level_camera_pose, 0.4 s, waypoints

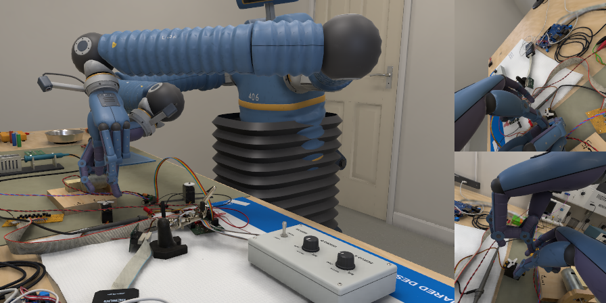R -241 231 798, -7 88 -47, -94 -22 -26, 20, tips 16 16 144, 15 66 142, 6 36 78, -8 32 70. L -232 193 771, -5 100 6, -54 -8 84, 28, tips 16 -10 144, 14 -72 142, 6 -35 79, -9 -31 70. Camera 292, 0 19 98, 100 -1 0
R440558449493588453406478474020t500500500i500500500m500500500r500500500 L442548443495600506446492584028t500500500i500500500m500500500r500500500

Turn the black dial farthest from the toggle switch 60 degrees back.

R438541452492588453406478474018t499501500m500499502 L455532434497600505469494595028t499500500m500500501r500500499
